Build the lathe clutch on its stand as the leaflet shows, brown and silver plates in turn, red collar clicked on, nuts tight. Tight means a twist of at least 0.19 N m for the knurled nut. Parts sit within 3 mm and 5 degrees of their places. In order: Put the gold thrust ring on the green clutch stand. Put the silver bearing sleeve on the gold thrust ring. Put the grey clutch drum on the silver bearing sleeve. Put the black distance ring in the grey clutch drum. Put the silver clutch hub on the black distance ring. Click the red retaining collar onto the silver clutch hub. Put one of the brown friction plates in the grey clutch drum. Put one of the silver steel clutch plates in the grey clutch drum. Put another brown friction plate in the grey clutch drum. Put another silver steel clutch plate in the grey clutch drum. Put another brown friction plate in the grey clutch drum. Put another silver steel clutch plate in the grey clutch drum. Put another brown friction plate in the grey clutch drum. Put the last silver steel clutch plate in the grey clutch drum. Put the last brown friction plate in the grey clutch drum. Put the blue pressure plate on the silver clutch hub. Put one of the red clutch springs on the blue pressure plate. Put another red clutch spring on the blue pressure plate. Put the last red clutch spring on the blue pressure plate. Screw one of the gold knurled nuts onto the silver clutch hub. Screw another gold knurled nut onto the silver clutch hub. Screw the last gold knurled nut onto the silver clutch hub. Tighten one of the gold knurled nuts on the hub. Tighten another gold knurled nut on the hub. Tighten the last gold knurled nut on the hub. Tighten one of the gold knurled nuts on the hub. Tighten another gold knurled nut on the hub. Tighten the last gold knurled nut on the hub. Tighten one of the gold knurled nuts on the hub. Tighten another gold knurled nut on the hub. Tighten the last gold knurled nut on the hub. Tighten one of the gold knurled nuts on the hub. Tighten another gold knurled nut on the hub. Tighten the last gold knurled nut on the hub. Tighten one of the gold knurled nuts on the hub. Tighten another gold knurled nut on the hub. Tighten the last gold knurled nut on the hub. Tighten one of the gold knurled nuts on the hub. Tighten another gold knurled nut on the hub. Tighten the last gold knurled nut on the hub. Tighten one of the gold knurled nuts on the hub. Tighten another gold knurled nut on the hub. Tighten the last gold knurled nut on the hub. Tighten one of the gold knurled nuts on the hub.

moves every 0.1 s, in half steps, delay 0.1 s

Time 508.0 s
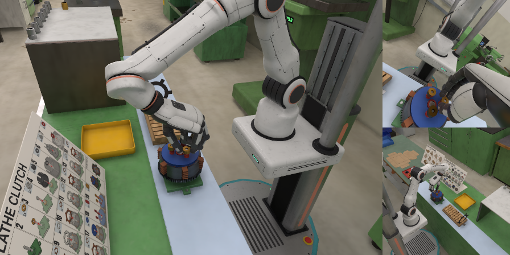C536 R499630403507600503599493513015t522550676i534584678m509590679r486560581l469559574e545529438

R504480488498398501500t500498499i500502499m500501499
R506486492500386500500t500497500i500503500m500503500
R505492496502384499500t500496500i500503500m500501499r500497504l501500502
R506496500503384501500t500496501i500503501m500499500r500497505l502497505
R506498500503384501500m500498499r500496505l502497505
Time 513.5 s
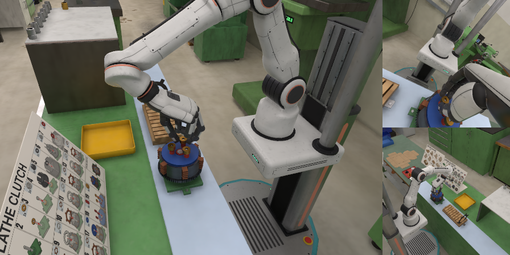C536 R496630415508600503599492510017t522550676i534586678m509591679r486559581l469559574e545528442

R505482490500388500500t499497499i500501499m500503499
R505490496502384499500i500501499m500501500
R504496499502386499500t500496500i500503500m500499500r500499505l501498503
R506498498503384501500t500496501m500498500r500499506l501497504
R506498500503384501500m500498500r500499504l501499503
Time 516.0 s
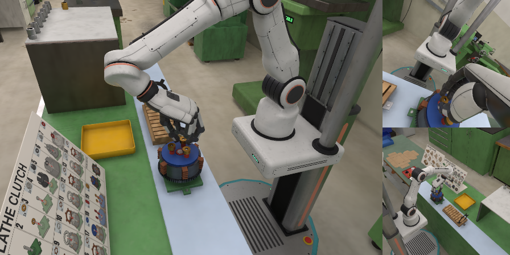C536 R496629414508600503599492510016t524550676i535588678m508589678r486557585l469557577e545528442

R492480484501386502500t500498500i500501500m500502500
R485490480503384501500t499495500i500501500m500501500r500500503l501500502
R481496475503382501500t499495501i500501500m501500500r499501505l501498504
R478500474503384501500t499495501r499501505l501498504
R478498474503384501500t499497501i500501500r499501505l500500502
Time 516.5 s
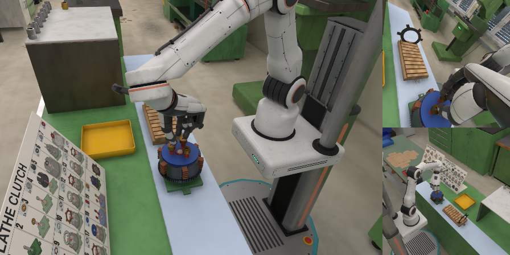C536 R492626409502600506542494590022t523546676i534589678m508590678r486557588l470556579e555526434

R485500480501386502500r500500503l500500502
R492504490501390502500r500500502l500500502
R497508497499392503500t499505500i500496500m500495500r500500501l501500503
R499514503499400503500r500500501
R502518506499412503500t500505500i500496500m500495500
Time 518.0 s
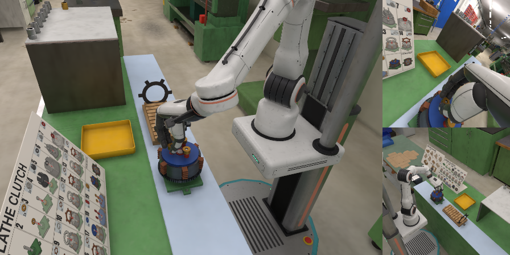C536 R487630405494600505450493586014t521550676i533581676m509589679r486558587l470557579e571519444

R493502505499612498500t502511497i500497500r500501497
R494502506499614498500t501512496i499497499m500488495l500501498
R494500508499616498500m500487495r499501497l500501497
R496500508497616499500m499488495r499501497l500501497
R501500508497616499500t500509497i500499499m499489495
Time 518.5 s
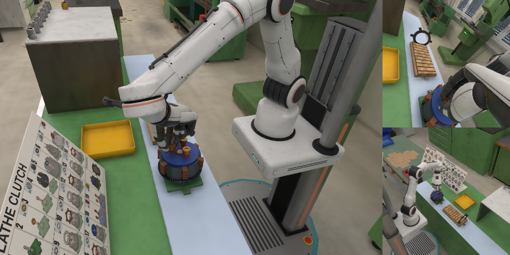C536 R486630406502600508554492584012t522552676i533580677m510590679r486560584l469558576e547531430

R503500508496612499500t500503499i500499500m499494498r501500500l501500500
R505496507496610499500t499499500i500499500m501500500r501499502l500499502
R504490501496552499500t499498500i500501500m501501500
R502482489496458499500t499498500m500501500l500500501
R505478483498404501500t500498500i500502500m500501500
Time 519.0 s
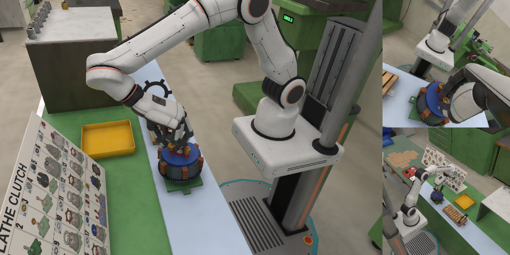C536 R487629408508600502599492509015t522550676i533582677m510592679r486559583l469558576e537534438

R504484488501386502500t500497500i499502500m500503500
R505492496503384501500t500496500i500505500m500500499r500499503l500500502
R506496498503384501500t499496501i500505501m500498499r499499506l501498505
R506496500503382501500t499497501i501504501m499497499r499499506l500499504
R507496502503384501500t500498501i501503501r500499506l500500502
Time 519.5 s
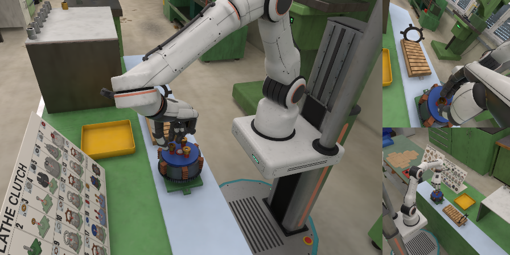C536 R488627405502600506545494589023t522546676i533587677m510592678r486558587l469557578e550529431

R507498502503386501500t500499500r500500503l500500502
R506502504503384501500t500499500r500500503l501500502
R505506507501390502500t500505500i500495500m500495500r500500502l501498504
R503512508501398502500i500495500
R502514506501418502500i500495500m500495500
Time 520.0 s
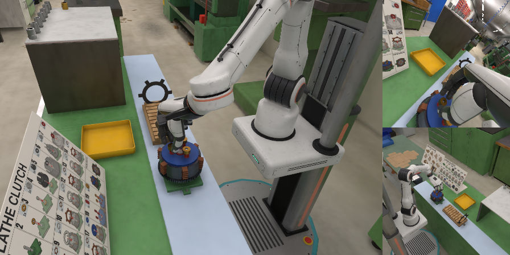C536 R488628405495600505443493582024t521544677i534589678m509590678r486558593l469556583e574518447

R503508501501490502500t500505498i499499499m500499499r500500499l501500500
R503502497501560502500t501515495i499495498m500494497r500500496l501501497
R498502494501596502500t502520493i498491497m500491496l501501496
R495500498502610499500t502520493i498489496m499488495r500500496l501501496
R495500498501614497500t503522492i498488496m499486494r500500496l501501496
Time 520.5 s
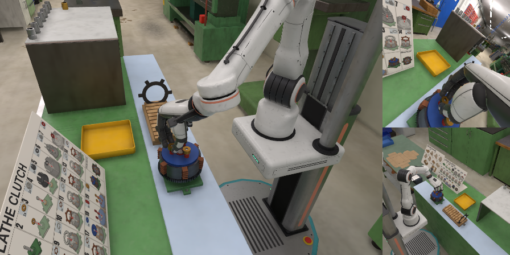C536 R488630405494600505450493587015t521551675i534585678m509588678r486557591l470556582e572519444

R494500500501616497500r500500496
R494498502501612497500r500501496l500501497
R494498502499612498500t502521493r500501496l500501497
R497498503497616499500t502520493m500488495r499501496l500501497
R498498505498614501500t501517494i497489496m500489495
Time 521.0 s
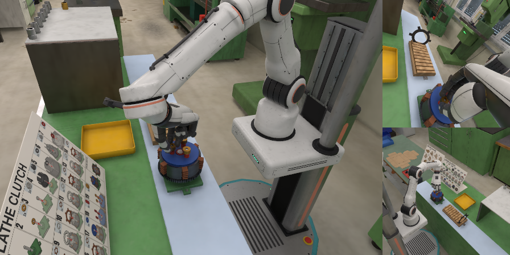C536 R487630405503600508555492583013t522552675i534585678m509588678r486558585l470558576e547531429

R499496504497610499500t500508497i499495498m500495498r500500499l501500500
R499496504496608499500t499500500i499500500m499500500r501500502l500499502
R501488502496550501500t499499500i500501500m500501500
R503476497496464499500t499498500i500501500m500502500l500500501
R509474490498408501500t500498500i500501500m500502500
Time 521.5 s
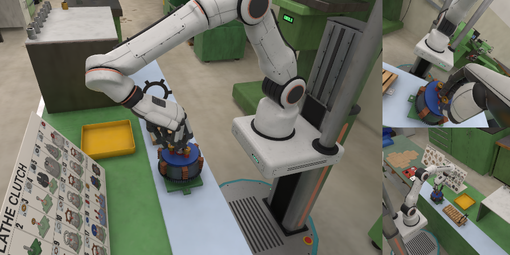C536 R487630406508600503599492509017t522550676i534588678m508590678r487558584l469557576e537534437

R518482492501390502500t500497500i500502500m500502500r500500502l501500501
R529490492502384499500t500496501m500500499r499498504l500499502
R535494490502382499500t500495501m500499500r499499506l500499502
R541498490503384501500i499501500r499500506l500499502
R544498491503384501500r500500503l500500502
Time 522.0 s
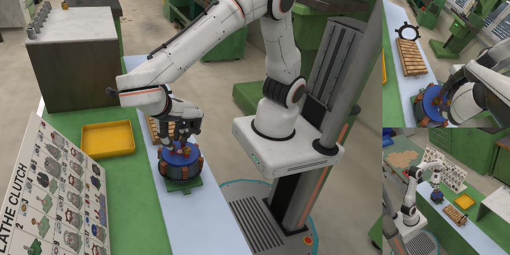C536 R492626404503600505547494588023t522546676i534589678m509590677r486557589l469557578e552528431

R538500493503384501500r500500503l500500502
R529504498503382501500l500500502
R518508502503388501500t500505500i500495500m500495500l501499505
R508516506501394502500l501499504
R502520506501406502500i500495500m500495500
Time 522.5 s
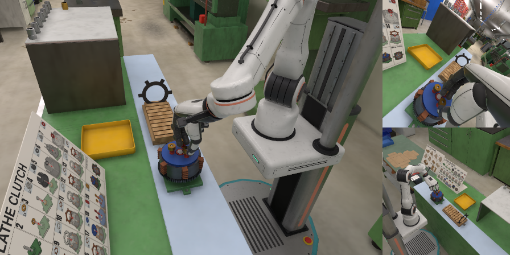C536 R500628402495600505444493583023t522544677i533589678m509589678r486557594l469556582e577518449

R501512504501446502500t500505498i500498499m500497498r500500499l500500499
R501502502500482500500t500507498r500501497l500501497
R501500502t499509498i499497499m500495498r500500496l501500496
Rt499509498i499496499r500500496l501501496
R498500501501510502500t499510497i499495499m500493498r500500496l501501497
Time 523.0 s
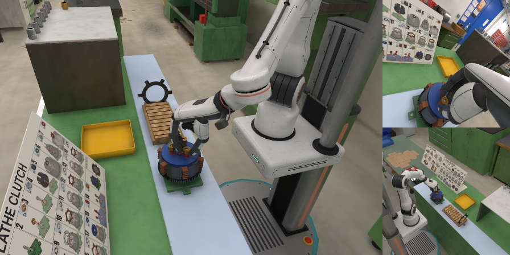C536 R500631402493600503414493550016t523548676i534585678m509587678r486557591l470556582e586517462

R497500497501546502500t499511497r500501496l500501497
R495502493500582500500t500512497r500501497l500501497
R495502493500602500500t501513497i499495499m500492497r500501497
R495502498499610498500t504513496r499501497l500500498
R494504502499614498500t505513496i499496498m499489495l500500498
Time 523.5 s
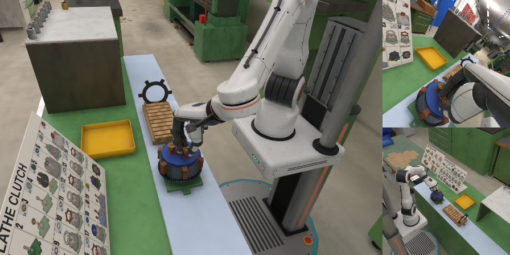C536 R499630402494600506452492587015t519550676i533583678m510588679r486558585l469558577e575518445

R492502503499618498500t504511497m499489496r500501497l500501498
R493500505497614497500t502508498i499496499m499490497r500501497l500501498
R494500506497616499500t502509497m499488495r500501497l500501498
R496500506497616499500i499495498r500502498
R498500505497614499500t501508498i499496499m500492497
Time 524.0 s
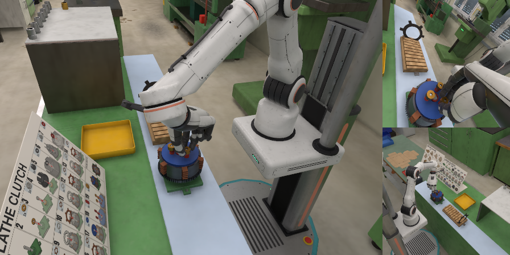C536 R499630402502600507556493582015t522550676i533584678m509588679r486559581l469559574e553528431

R500498506497614499500t500503499i500498499m500497499r499500500
R500496506496608499500t499500500i500500501m500501500r500499501l500500501
R503488501496534499500t500499500i500501500m500501500
R504478494496442499500t501498500i499502500m500501500
R505480490498396501500t500498500i499502499m500502500
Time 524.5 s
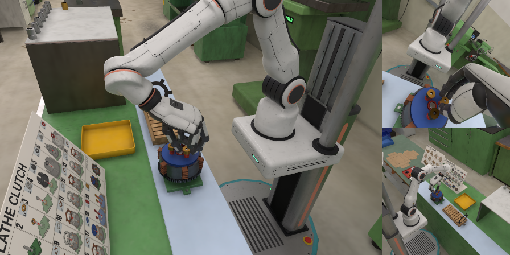C536 R499629403508600502599492512018t521549676i534586679m509590679r486560581l468559574e545529438

R504486494500382500500t500496500i500504500m500503500r500499501l501499501
R504494499503384501500t500496500m500501499r500498506l501498505
R506496498503384501500m500499499r500499506l500499505
R506498500503382501500t500498500r500499504l501498506
R507498502503384501500r500500503l501499505
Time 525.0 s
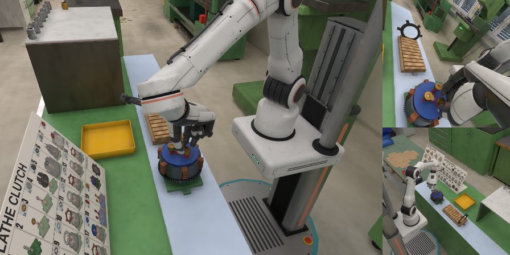C536 R499627402502600506539494592025t521544676i534590678m509592678r486558586l469557578e557525432

R508500504503382501500m500499500r500500503l501498504
R506504504503384503500i500498500m500498500r500500506l501499503
R504510505501390502500t500503501i500495500m500494500
R502514506501396502500i500495500
R502512506501442502500t500504500m500496500
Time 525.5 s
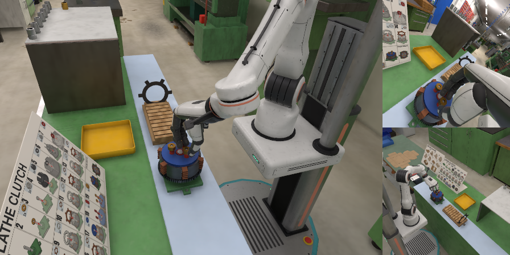C536 R500629402495600505438493578023t521544676i534588678m509589678r486557593l470555584e579517451

R502506499499528503500m500498499
R500504494501588502500t501509497i499495498m500495497r500500497l500501498
R499504496502608499500t501515495i499493497m499492496r500500496l501501496
R498504501501614497500t502516495i498492497m499489495r500500496
R499504503499614496500t502517494i498492497m498486494r500500496l501501496
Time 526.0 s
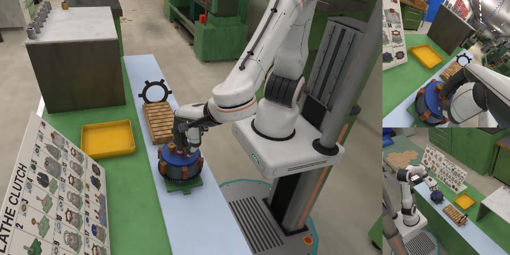C536 R499630402494600506462492592014t522551675i534583677m510589679r486558591l470556582e573519443

R499502503497614497500t502521492i498490497m498481492r499500496l501501496
R499502503499616498500t502522492r499500496
R501502502499616496500m499480491r500501496l500501497
R501500504497616497500t504520493m500481492r500501496l500501497
R503500503497616499500t503512496i498495498m500488495r500500498l500500499
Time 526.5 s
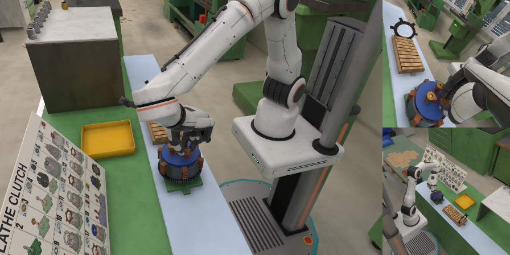C536 R498630402503600507564493576012t520552675i534582677m508589679r486558585l470557577e551529430

R505498502497616499500t501502500i500499500m500498500r500499502l501499501
R506492498496578499500t501500500i500502500m499501500
R504480494496490499500t502500500i500502500m499501500l501500502
R505474496496416499500t501499499i499502499m499502499
R502478506498388501500i500502500m500502500
